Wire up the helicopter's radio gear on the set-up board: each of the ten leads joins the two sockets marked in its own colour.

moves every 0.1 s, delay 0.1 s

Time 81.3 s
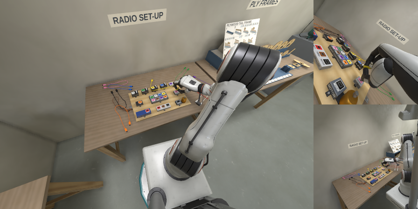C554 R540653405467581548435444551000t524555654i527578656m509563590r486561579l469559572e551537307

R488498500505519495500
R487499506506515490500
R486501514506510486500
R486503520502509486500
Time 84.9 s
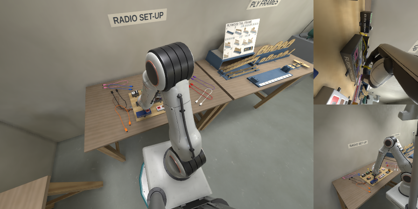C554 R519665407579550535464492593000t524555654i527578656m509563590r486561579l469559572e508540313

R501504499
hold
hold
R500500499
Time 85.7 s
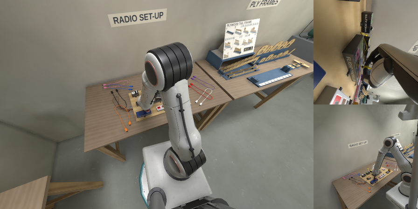C554 R518665407579550535464492593000t524555654i527578656m509563590r486561579l469559572e508540313

R501488500
R501483499
R501481499
R503484498503499502500
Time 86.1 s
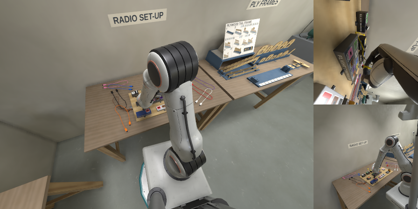C554 R518660407579550535464492593000t524555654i527578656m509563590r486561579l469559572e510538309

R505490498505497506500
R508493500507496511500
R511495503509496516500
R512497509508499523500
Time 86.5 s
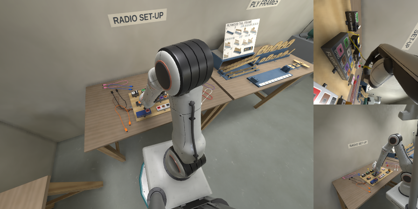C554 R520655407573554541462483591000t524555654i527578656m509563590r486561579l469559572e515534303

R513498515507502528500
R513499516505502527500
R513500513502501523500
R511499510500499519500
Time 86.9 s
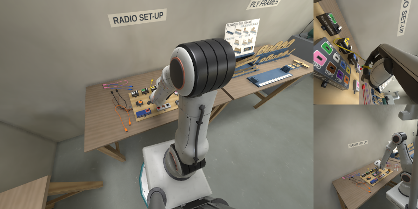C554 R524656414546575548475459588000t524555654i527578656m509563590r486561579l469559572e524532300

R510499507500496515500
R509499504500495511500
R509500503500494508500
R508499503501493505500
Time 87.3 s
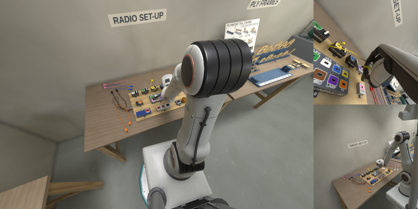C554 R526656417529583549479456587000t524555654i527578656m509563590r486561579l469559572e528531299

R508499501501492503500
R507500500502490502500
R507501500504488501500
R506501498507485499500
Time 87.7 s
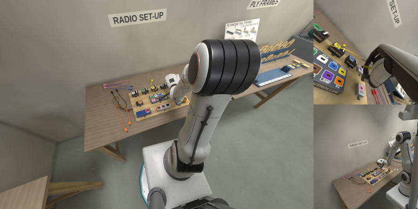C554 R529656418516583554469452582000t524555654i527578656m509563590r486561579l469559572e533532301

R506500496508483499500
R507499490508483501500
R509497484508483505500
R512495478503488513500
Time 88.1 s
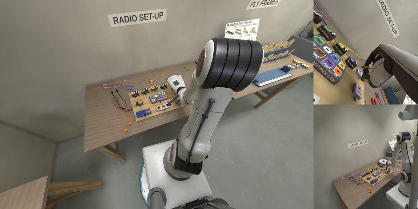C554 R531656416501576566451444566000t524555654i527578656m509563590r486561579l469559572e541534306

R515494475497492519500
R515494479494492519500
R514496486493491516500
R512499494494486512500
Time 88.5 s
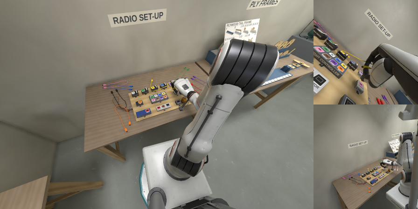C554 R535653407477574563456434562000t524555654i527578656m509563590r486561579l469559572e548535306

R511500500496481507500
R510501502496479503500
R508500502497478501500
R507500502497478498500
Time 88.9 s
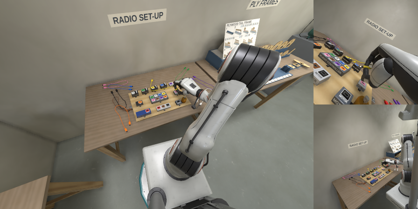C554 R539654405453575547449434555000t524555654i527578656m509563590r486561579l469559572e558541313

R507500502496479496500
R505500502496479495500
R504500502496478493500
R504501502495478491500
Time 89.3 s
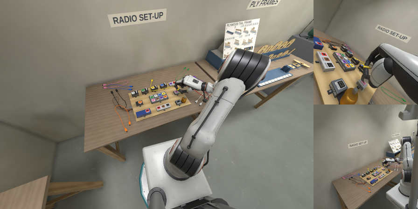C554 R541654404445579526430439538000t524555654i527578656m509563590r486561579l469559572e563548321

R503500502495478490500
R502500503494478488500
R501501503493478486500
R500503502492477483500
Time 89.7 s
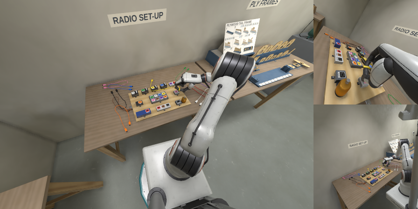C554 R543655404453588501413454515000t524555654i527578656m509563590r486561579l469559572e562555330

R499504502492477481500
R499505502491478480500
R498505501491480480500
R498503500494487487500
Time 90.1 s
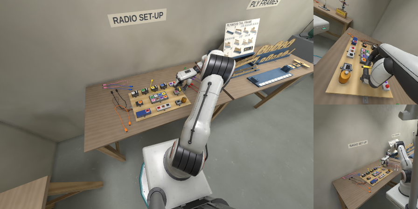C554 R545658404483596477403480487000t524555654i527578656m509563590r486561579l469559572e555562340

hold
hold
hold
hold
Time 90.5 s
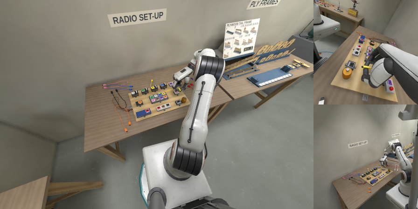C554 R546659404497596471403490476000t524555654i527578656m509563590r486561579l469559572e552564343

hold
R499500499
hold
hold
R499499499
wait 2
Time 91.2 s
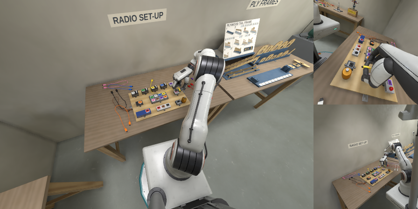C554 R545659404497596471403490476000t524555654i527578656m509563590r486561579l469559572e552564343

R499505500496493492500
R499512500492487485500
R498519500493490489500
R501519499496497496500
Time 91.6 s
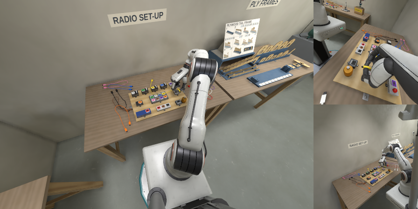C554 R546663404513593464406500466000t524555654i527578656m509563590r486561579l469559572e548568347

R502511499
R501503499
hold
hold
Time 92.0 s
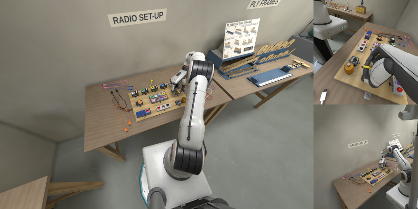C554 R547667403514591462406500465000t524555654i527578656m509563590r486561579l469559572e547573350

hold
hold
R499505501t504518490i503483490m500501499
R499510503t503514493i502487493l500500499
R500510502t502512495i502489495
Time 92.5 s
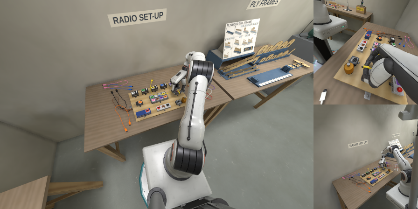C554 R546669404514592462406500465000t524555654i526578656m509564589r486561579l469559572e547574351

R500507500t502510496i502491496l501500500
R500506499t502509496i501492496
R499505500t502508496
R499503502i501493496
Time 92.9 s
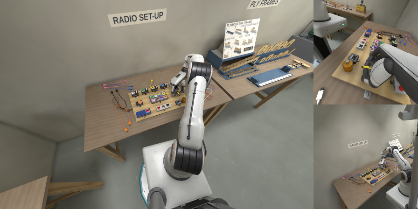C554 R546672404514591462406500465000t524555655i527578656m509564589r486562579l469560572e548576351

R499503502t502507497i501493497
R499504501i501494497
R499504500t500506497
R499504499t499506497
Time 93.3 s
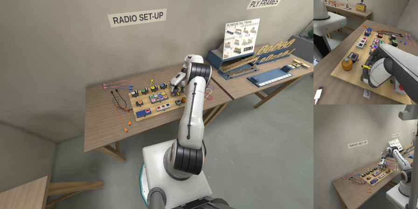C554 R546674405515592463406501465000t526555654i526578657m509564589r486562579l469560572e548577352

R499504499
R499504499
Rt499506498
hold
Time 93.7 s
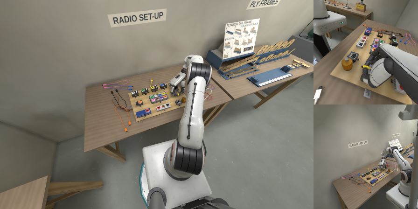C554 R546675405514592463406501465000t526554654i526578656m509564589r486562579l469560572e548577352

hold
hold
hold
hold
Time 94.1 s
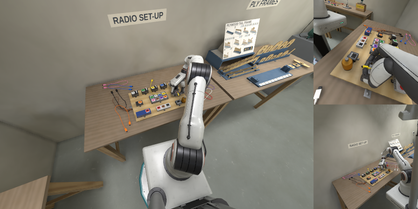C554 R546675405514592463406501465000t526554654i526578656m509564589r486562579l469560572e548577352

hold
hold
hold
hold
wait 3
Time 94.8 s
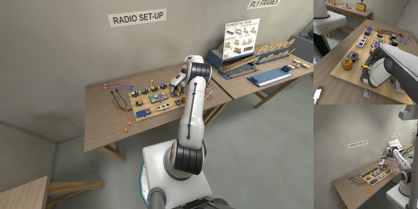C554 R546675405514592463406500465000t526554654i526578656m509564589r486562579l469560572e548577352

hold
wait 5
R499501499
Rt500512495i502490495m500499502r499499502l501499502
R499499499t501519490i503483490m500499503
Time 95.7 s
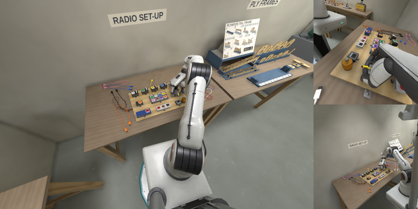C554 R546675405514592463406500465000t526554654i526578656m509564589r486561580l469559572e548577352

R499495498t502523487i504479487m500499501r500500501
R500488496m500500499r500500499l500500499
R500481495500500500500l500501499
R500476495502501502500r500500498
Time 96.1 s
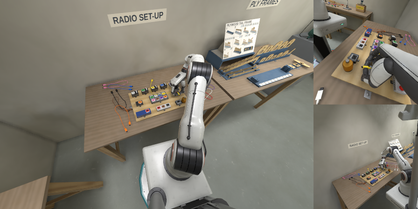C554 R547670404514592463406500465000t524555654i527577656m509563590r486561580l469559573e548574350

R500475497504504504500r500501499
R501477498507511511500
R502481497510517518500
R503485497511522520500
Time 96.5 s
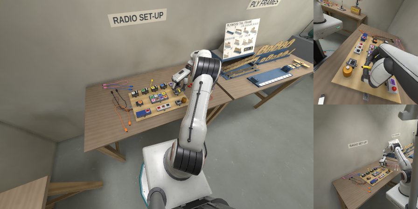C554 R546661404495596472403489479000t524555654i527577656m509564590r486561580l469559573e552564342

R502489497511523520500
R500492496510523519500
R499494496509523517500
R499495497508523514500
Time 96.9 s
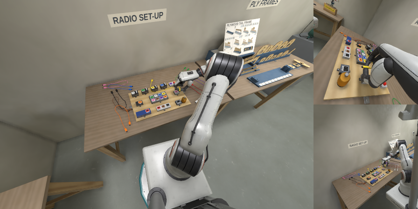C554 R544657404463593495407463509000t524555654i527577656m509564590r486561580l469559573e560555331

R498496496507523512500
R497496496507522511500
R496497497507521509500
R495497497506520507500
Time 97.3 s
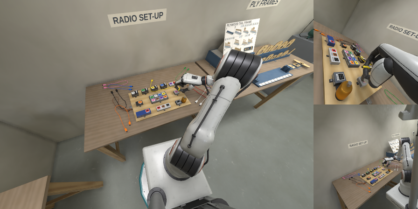C554 R543655405451585517420448531000t524555654i527577656m509564590r486561580l469559573e562550324

R494497497505521506500
R494497497504521504500
R493497497504520502500
R492497497504520499500
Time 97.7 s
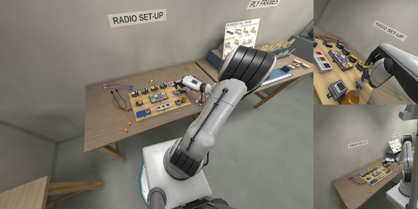C554 R541654405453580538438440550000t524555654i527577656m509564590r486561580l469559573e559543316

R491497498504520497500
R489497499504521495500
R488498500504519492500
R487500507505513487500
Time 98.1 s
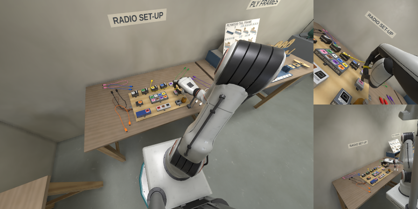C554 R538653406472579555453439564000t524555654i527577656m509564590r486561580l469559573e550536306

R486502516505508483500
R486503521502508483500
R487502520498511486500
R489500514495513491500
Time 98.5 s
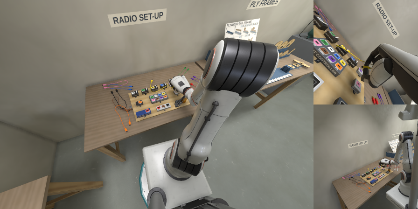C554 R534654413500580560450448569000t524555654i527577656m509563590r486561580l469559573e540532301

R491498509493515496500
R492497504494514499500
R492496501496512499500
R492497499497510498500
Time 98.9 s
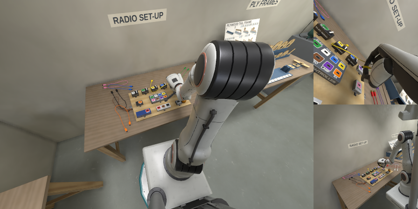C554 R531655416516585550464458583000t524555654i527577656m509563590r486561580l469559573e533531296

R492497499498508497500
R491498499499506496500
R491499498500504495500
R491499498500503493500
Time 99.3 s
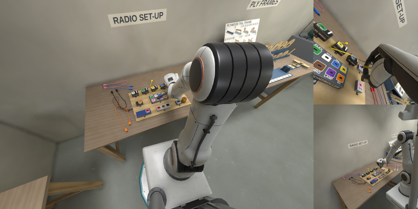C554 R528655415525586545471463588000t524555654i527577656m509563590r486561580l469559573e530530293

R491500497500503492500
R491500495500502490500
R491501493500501487500
R490502491499499483500
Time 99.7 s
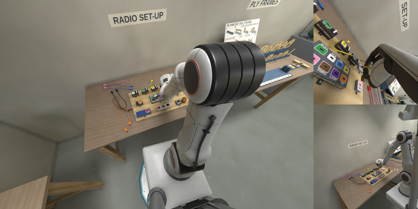C554 R524655413539581543470467589000t524555654i527577656m509563590r486561580l469559573e528530293

R489503490497498480500
R489504491495498481500
R490506494493499483500
R491509498492501487500
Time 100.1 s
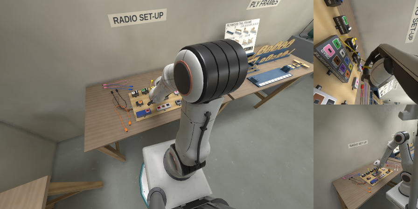C554 R520656409561569539460484590000t524555654i527577656m509563590r486561580l469559573e522531297

R493509501492503491500
R496506501
R499501500498501499500
hold
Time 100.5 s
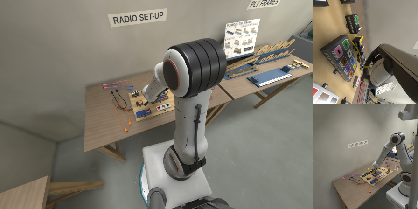C554 R519659408568566533461494592000t524555654i527577656m509563590r486561580l469559573e519533301

hold
hold
hold
R502499500
hold
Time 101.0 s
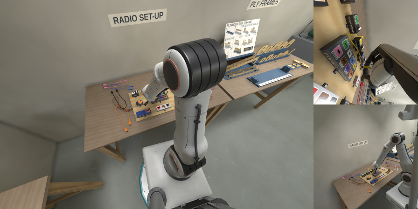C554 R519659409568566532462495592000t524555654i527577656m509563590r486561580l469559573e519533301

hold
hold
R500507500499500500500
R499513500497500499500
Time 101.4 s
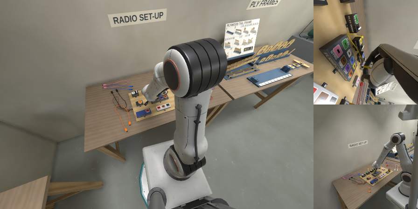C554 R519660409568566532462495592000t524555654i527577656m509563590r486561580l469559573e518533302

R499510500
hold
hold
hold
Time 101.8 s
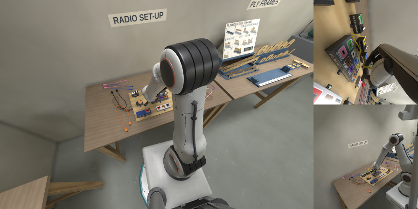C554 R518662409569566530462498592000t524555654i527577656m509563590r486561580l469559573e517534304

R500505496507504497500
R499510494513507494500
R498509495511505495500
R500504498
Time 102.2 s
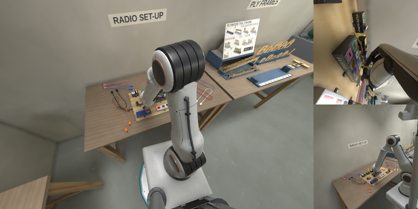C554 R518665407574558534467488594000t524555654i527577656m509563590r486561580l469559573e511538310

R502504499
R501504500
R500502500
hold
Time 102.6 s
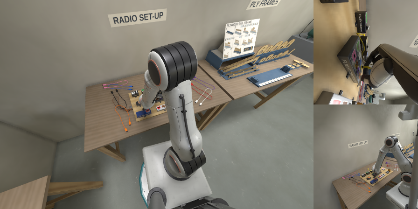C554 R518666407574558534467487594000t523555654i527577656m509563590r486561580l469559573e510539312

hold
R501500499
R500497499
R500496499
R501495500
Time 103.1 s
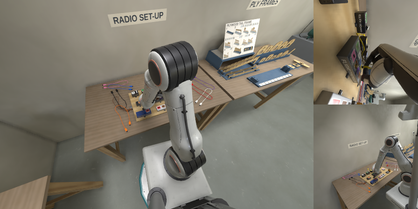C554 R518666407574558534467487594000t524555654i527577656m509563590r486561580l469559573e510539311

hold
R502499500
R502501500
R501502500
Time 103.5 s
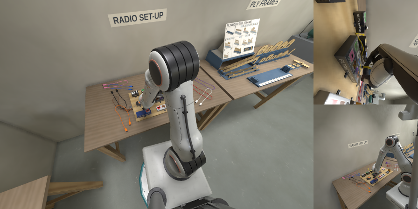C554 R519665407575558534467487594000t524555654i527577656m509563590r486561580l469559573e511538311

R501503500
R501504499
hold
hold
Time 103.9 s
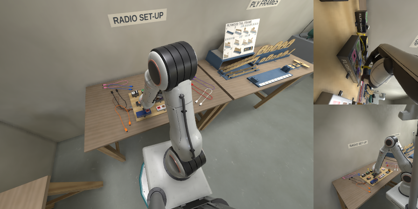C554 R519666408574558534468487594000t523555654i527577656m509563590r486561580l469559573e510539312

R500499499
R500497499
R500496499
R501495499
